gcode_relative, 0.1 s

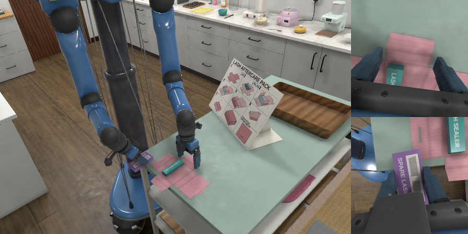R 440 -102 60, -16 46 -88, 94 33 0, 51. L 515 94 24, 0 0 -100, 96 27 0, 94. Base. Camera 1329 -286 897, -75 31 -58, 43 90 -8

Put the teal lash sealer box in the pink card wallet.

T1 G91 G1 X0.0 Y0.0 Z0.0 A0.0 B0.0 C0.0 S47.0
T2 G91 G1 X0.2 Y-0.1 Z-2.7 A0.0 B0.0 C0.0 S94.0
